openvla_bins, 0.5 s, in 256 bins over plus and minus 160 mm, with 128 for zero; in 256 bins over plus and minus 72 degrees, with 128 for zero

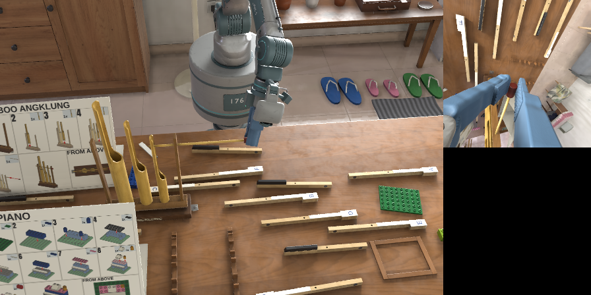R 83 -18 1282, -20 91 37, 8 39 -92, 14. Base. Camera 1959, -1 -69 -73

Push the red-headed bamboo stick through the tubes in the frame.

104 130 127 128 128 128 0 128 128 128
